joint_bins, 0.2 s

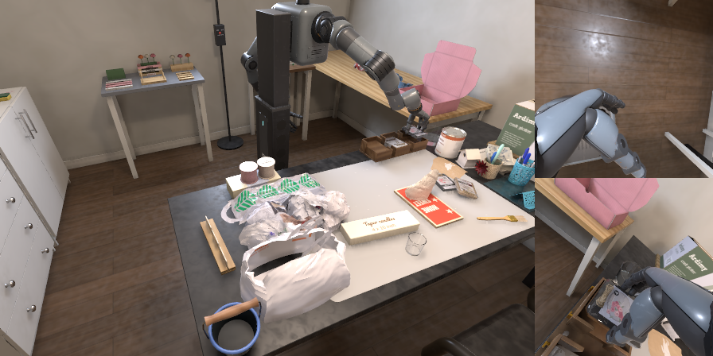R joints 0 76 -44 97 22 -24 62, 485 -454 847, -1 -2 -100, 100 -8 -1, 75, tips 17 3 124, 28 94 125, 6 94 125, -14 43 56. L joints -41 15 -8 72 -92 22 -130, 212 235 655, 63 -66 -41, 11 -45 89, 96, tips 17 13 122, 29 -106 123, 6 -107 125, -18 -107 121. Torso joints 782. Base. Camera -828 -1359 1570, 36 72 -59, 89 -45 -1

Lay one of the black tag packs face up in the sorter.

128 122 127 122 125 130 127 161 128 128 128 128 128 128 128 128 128 128 128 128 128 128 128 128 128 128 128 255 128 128 128 128 128 128 128 128 128 128 128 128 128 128 128 128
